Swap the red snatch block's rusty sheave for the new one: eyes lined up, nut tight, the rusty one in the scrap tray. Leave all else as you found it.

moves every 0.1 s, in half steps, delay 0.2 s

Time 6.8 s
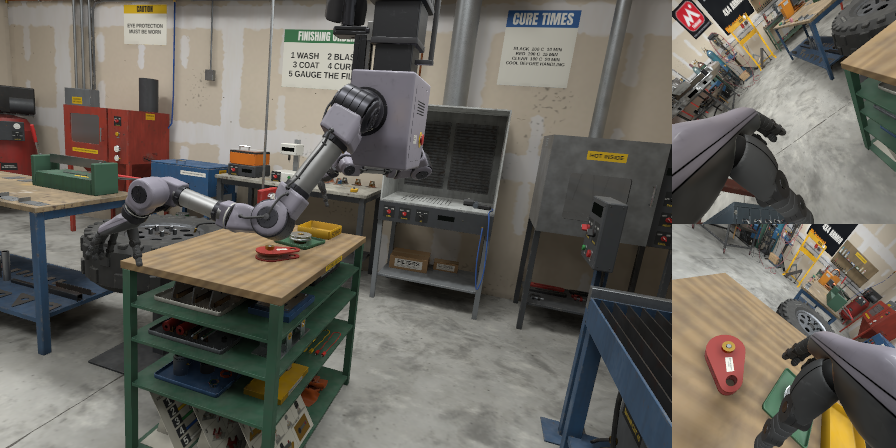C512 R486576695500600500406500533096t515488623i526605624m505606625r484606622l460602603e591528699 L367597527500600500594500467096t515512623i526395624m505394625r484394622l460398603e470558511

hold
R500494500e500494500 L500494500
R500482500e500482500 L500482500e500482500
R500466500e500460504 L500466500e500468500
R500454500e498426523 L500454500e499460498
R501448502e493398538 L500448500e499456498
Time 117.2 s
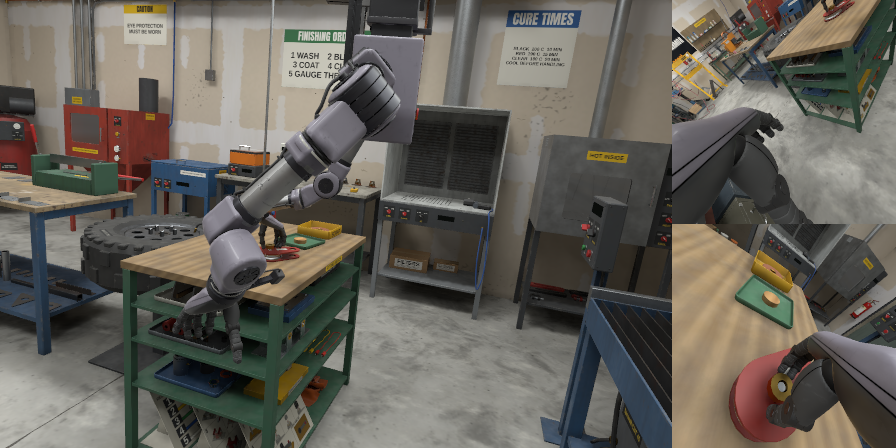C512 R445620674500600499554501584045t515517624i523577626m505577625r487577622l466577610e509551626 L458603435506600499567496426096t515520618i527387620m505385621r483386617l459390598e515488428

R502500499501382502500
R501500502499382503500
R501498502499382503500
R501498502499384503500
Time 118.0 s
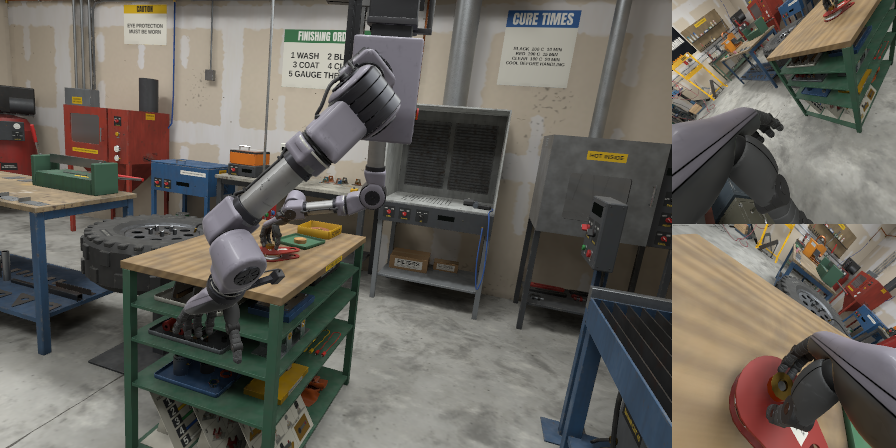C512 R446620674501600501409501541045t515517624i523577626m505577625r487577622l466577610e543552640 L458603435506600499567496426096t515520618i527387620m505385621r483386617l459390598e515488428

R497498502498396501500
R497498502496394500500
R498496501496390500500
R497496502497386499500
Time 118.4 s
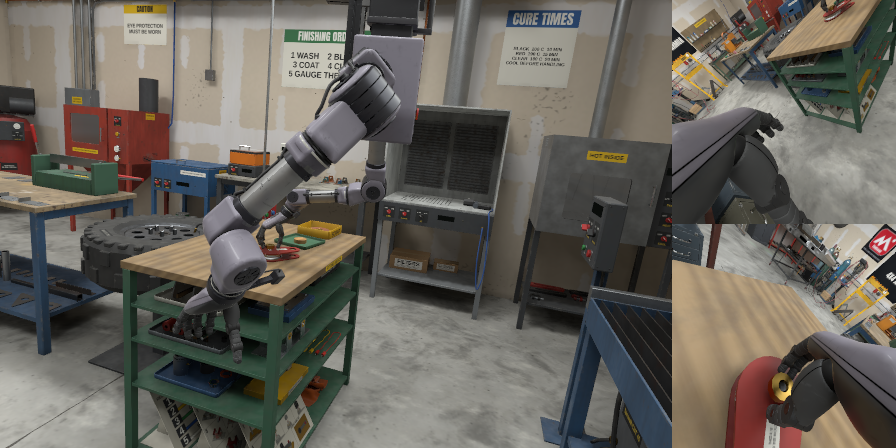C512 R446620674500600502406501466045t515517624i523577626m505577625r487577622l466577610e538547657 L458603435506600500567496426096t515520618i527387620m505385621r483386617l459390598e515488428

R497496502497384499500
R496496500497384499500
R497496499499382498500
R496498498500386496500
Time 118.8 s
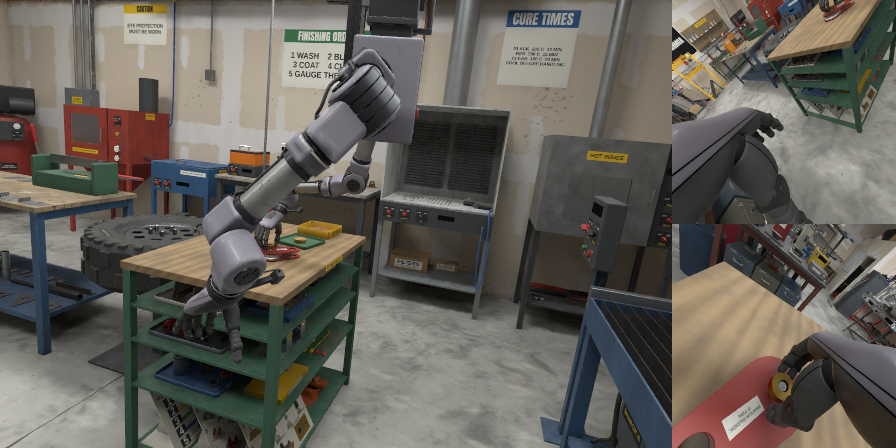C512 R446620674499600502464501407045t515517624i523577626m505577625r487577622l466577610e514542661 L458603435506600499567496426096t515520618i527387620m505385621r483386617l459390598e515488428

R498496497500396496500
R498494497498410497500t500502500i500499500l500501500
R500496500501442497500t500505500i500495500m500496500r500496500l500498500
Rt500506500i499494500m500495500r500495500l501495500
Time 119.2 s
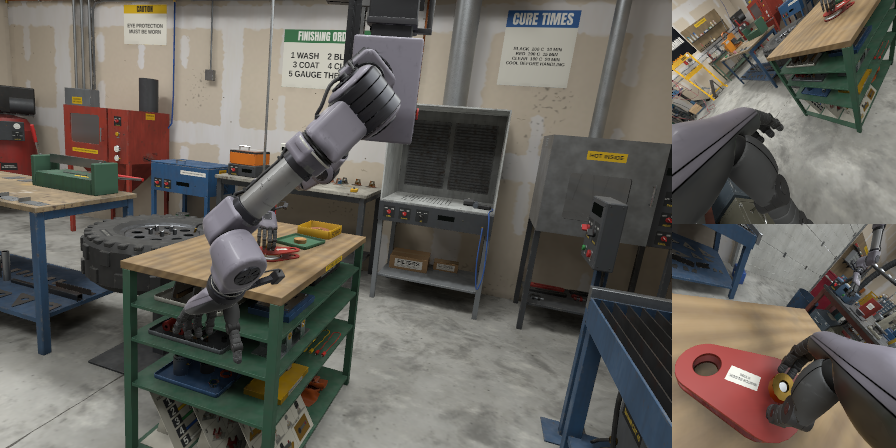C512 R446620674499600500542501409045t515517624i523577626m505577625r487577622l466577610e488534654 L458603435505600499567496426096t515520618i527387620m505385621r483386617l459390598e515488428

R502500499501494497500t500505500i499494500m500495500r500495500l502492500
R500500500t500504500i500495500m500495500r500495500l501497500
R497498499500518500500t501507499i500495499m500498500r501494500l501496500
R500500500500548500500t502521494i499488497m500495498l501496500
